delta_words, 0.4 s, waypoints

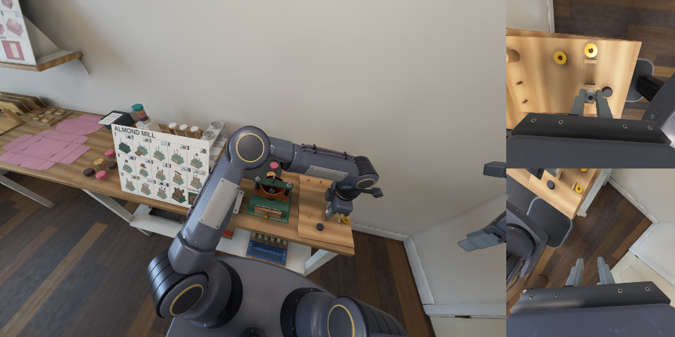R 468 376 114, 0 100 0, 90 0 44, 26. L 285 577 285, 0 100 0, -25 0 -97, 19. Base. Camera 657, 0 76 65, 100 0 0

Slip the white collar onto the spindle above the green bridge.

R right 0 L left 105 up 104 away 38 tipaway 0 close 19 B500500500
